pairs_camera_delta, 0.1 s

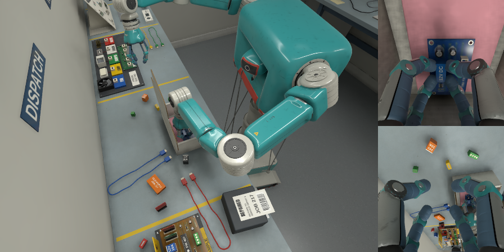R -214 -289 870, 10 76 64, 80 32 -50, 40, tips 0 -27 123, 27 0 123, 0 26 123, -27 0 123. L -20 29 880, 5 59 80, 42 -74 52, 17, tips 0 15 122, 15 0 122, 0 -15 123, -15 0 122. Base. Camera 761, -5 -59 -81

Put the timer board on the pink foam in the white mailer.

R: position x=+0 y=+0 z=+0 grip=+1 thumb thumb_x=+0 thumb_y=+0 thumb_z=+0 index index_x=+0 index_y=+0 index_z=+0 middle middle_x=+0 middle_y=+0 middle_z=+0 ring ring_x=+0 ring_y=+0 ring_z=+0 | L: position x=+0 y=+0 z=+0 grip=-14 thumb thumb_x=+0 thumb_y=+0 thumb_z=+0 index index_x=-1 index_y=+0 index_z=+0 middle middle_x=+0 middle_y=+1 middle_z=+0 ring ring_x=+1 ring_y=+0 ring_z=+0 | base forward=+0 left=+0 turn_left=+0.0
